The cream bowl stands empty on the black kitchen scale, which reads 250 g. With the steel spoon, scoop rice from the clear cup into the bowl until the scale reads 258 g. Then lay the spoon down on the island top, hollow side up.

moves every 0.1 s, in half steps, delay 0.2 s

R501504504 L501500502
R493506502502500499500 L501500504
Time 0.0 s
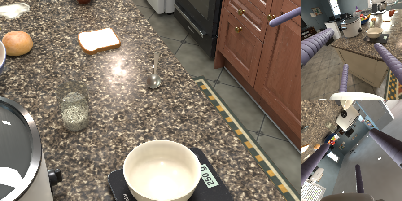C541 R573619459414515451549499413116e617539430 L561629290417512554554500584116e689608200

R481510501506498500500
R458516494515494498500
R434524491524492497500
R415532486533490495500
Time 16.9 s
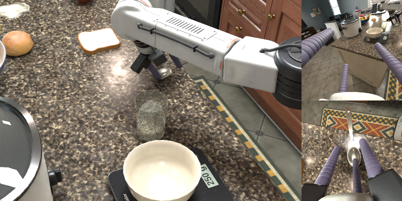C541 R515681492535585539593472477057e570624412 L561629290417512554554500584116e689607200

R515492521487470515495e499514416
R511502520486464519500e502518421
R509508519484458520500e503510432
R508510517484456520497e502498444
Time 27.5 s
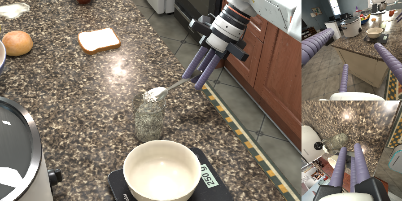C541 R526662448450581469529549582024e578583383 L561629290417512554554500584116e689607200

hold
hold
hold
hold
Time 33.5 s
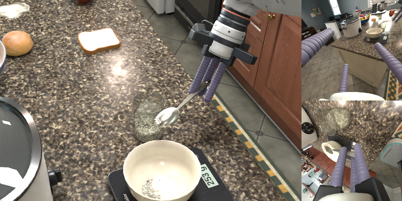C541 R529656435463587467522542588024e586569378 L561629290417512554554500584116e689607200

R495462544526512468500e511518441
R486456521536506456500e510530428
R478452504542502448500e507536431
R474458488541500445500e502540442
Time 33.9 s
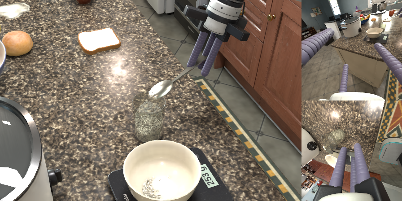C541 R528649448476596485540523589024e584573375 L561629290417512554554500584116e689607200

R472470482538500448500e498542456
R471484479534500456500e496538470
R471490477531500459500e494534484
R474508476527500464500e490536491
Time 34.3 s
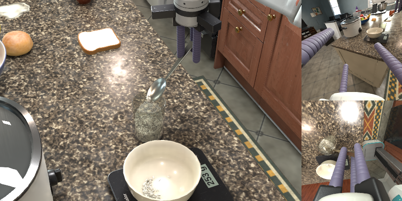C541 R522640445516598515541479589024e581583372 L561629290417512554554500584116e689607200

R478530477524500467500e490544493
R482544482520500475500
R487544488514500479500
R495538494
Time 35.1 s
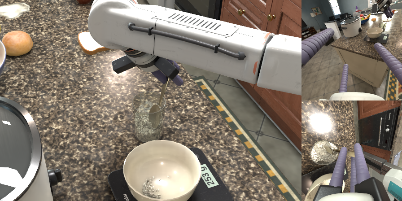C541 R516651438544582537529448580024e575597376 L561629290417512554554500584116e689607200

R513528520478500531500e527480443
R512528522476500533500e526474453
R514526523476500533500
R517524521477500531500
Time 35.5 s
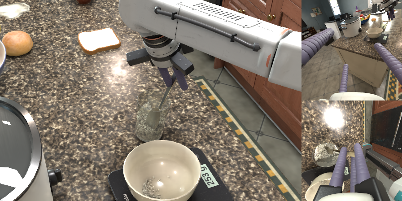C541 R519657441524594522539470587024e578593370 L561629290417512554554500584116e689607200

R517524521477500531500
R517520520477500531500e521466477
R518514518480500527500e520466481
R516506517480500525500e519466485
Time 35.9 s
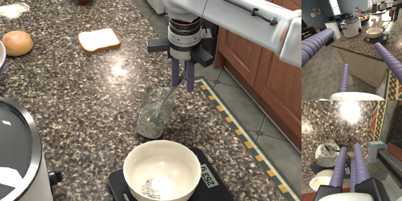C541 R522661445503600507543493590024e580588370 L561629290417512554555500584116e689607200

R515498515481500522500e520462489
R510494509480500517500
R503492503478504512500
R497494497478504510500
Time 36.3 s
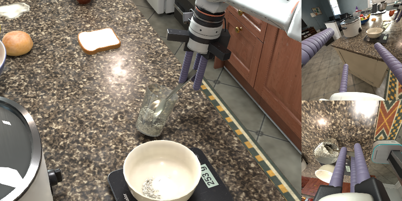C541 R526662448482598490542517589024e581580376 L561629290417512554554500584116e689607200

R493498494482502513500
R490504497493498523500
R491508502505494533500e521492442
R495508503505496533500e519492449
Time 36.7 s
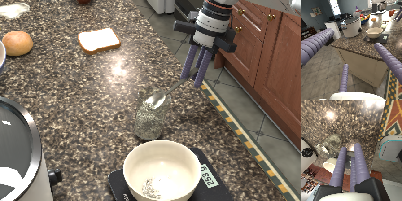C541 R525661447471593477541534585024e582574382 L561629290417512554554500584116e689607200

R497508503494498527500e516480480
R500506506482500518500
R504504507474500509500
R503502503480500505500
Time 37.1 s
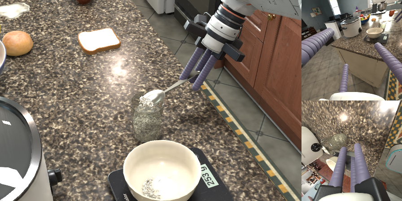C541 R524662447452584475530543585024e582572385 L561629290417512554554500584116e689607200

R502500501491500502500
hold
R500502500
hold
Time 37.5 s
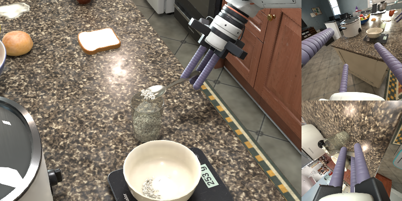C541 R525662448449579466529553580024e583569391 L561629291417512554554500584116e689607200

hold
hold
R500504506
hold
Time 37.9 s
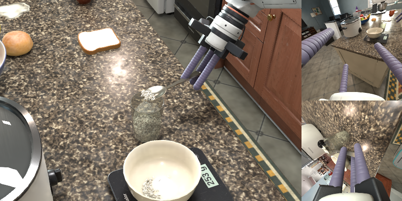C541 R525662447450579466529553580024e583569391 L561629290417512554554500584116e689607200

R499502504
hold
hold
R501500498500498500500
R502498492498496501500
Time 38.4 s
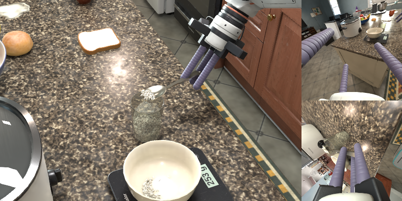C541 R525662448450579466529553580024e582569391 L561629290417512554554500584116e689607200

R501494482498494501500
R502492471500490500500e519484447
R503494461500484500500e521486442
R502498451498480499500e522486444
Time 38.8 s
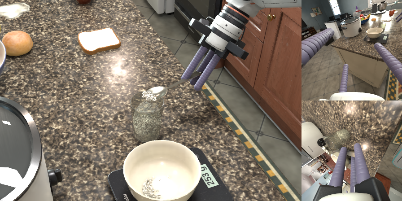C541 R525661444450579464526553581024e584568389 L561629290417512554554500584116e689607200

R500502444498476499500e522486444
R499506439500474500500e522488440
R497508437500476500500e523492434
R497506439503480497500e526496426
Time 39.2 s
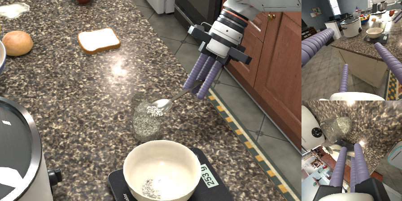C541 R526660433457579456512553584024e585567384 L561629290417512554554500584116e689607200

R498506441508484494500e529500413
R499506446513490491500e535504402
R500504450515496485500e540508397
R500500456516502480500
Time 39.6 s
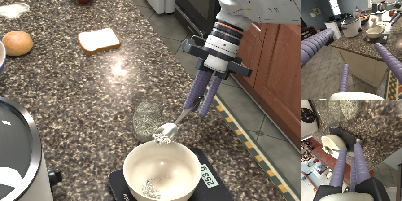C541 R525661420465582454503550587024e587568376 L561629290417512554554500584116e689607200

R504494466512508472500
R508486473508512465500
R508480479506516458500e524494467
R506476485503518453500
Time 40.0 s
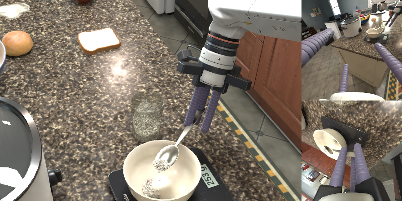C541 R526660409481592465513538592024e592570362 L561629290417512554554500584116e689607200

R503476488504520451500e509470519
R498474491503522453500e507458542
R495474490502520457500e501468546
R493476490500518458500e492488541
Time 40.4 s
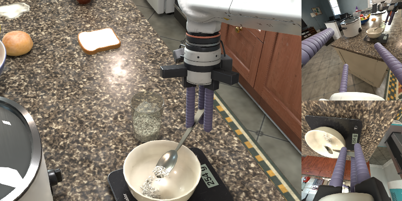C541 R527655405510595470537524589024e590567371 L561629290417512554554500584116e689607200

R491480489501518461500
R489484488500518463500
R490486493501516467500
R492490498500512477500
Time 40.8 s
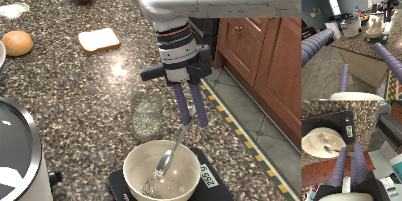C541 R525649402535588469554508583024e584568386 L561629290417512554554500584116e689607200

R496494499499508487500
R498498499
hold
R499502502500500500500
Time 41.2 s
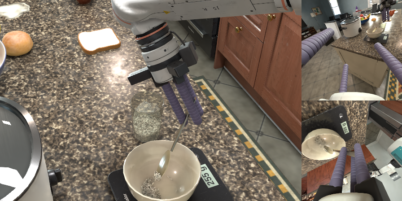C541 R524647401546582466561499579024e582570393 L561629290417512554554500584116e689607200

hold
hold
hold
hold
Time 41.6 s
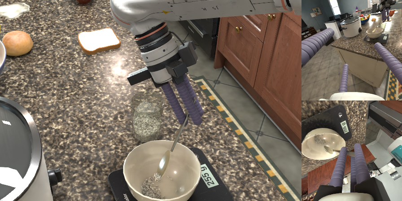C541 R524647401546582466561498579024e582570393 L561629290417512554554500584116e689607200

R500500500
hold
R500500500
hold
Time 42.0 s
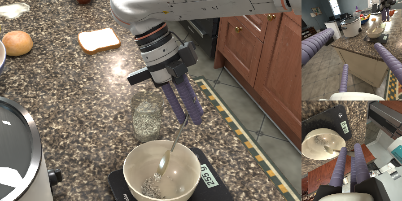C541 R524647401546582466561498579024e582570393 L561629290417512554554500584116e689607200

hold
R504510507498494514500
R509520513496486528500e532472418
R513522514494484536500e539472407
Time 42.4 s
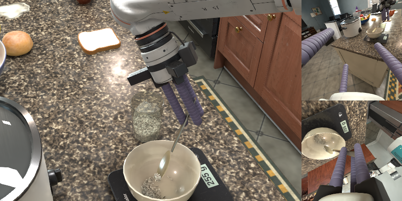C541 R524647401545583466561499579024e583569391 L561629290417512554554500584116e689607200

R510524515495482538500
R505528518497482541500
R503530520495482540500
R501530519494480542500e536488433
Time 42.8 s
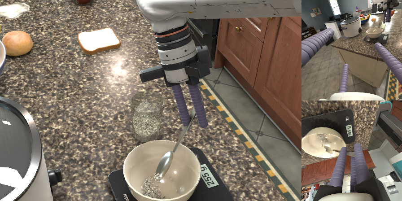C541 R526652404525591467548518586024e588565378 L561629290417512554554500584116e689607200

R497532518495478544500e533492435
R496530520495480544500e530490448
R502520538492486548500e527482470
R506508558492492548500e526474489
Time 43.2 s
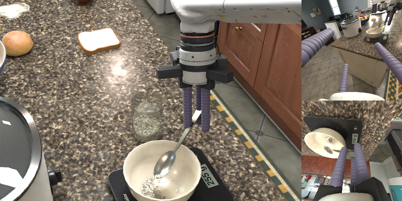C541 R526658407503594466529532590024e591565372 L561629290417512554555500584116e689607200

R509496576495500540500e522470504
R509488584496508530500e518472511
R508486588500518515500e513480506
R504486588504524501500e511486497
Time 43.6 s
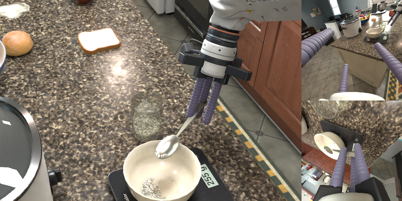C541 R527659420471587461511544589024e592560379 L561629290417512554555500584116e689607200

R500484587506528495500e509492492
R498482585506528493500e508496486
R496474570515522484500e508504459
R494464548525514470500e507516433
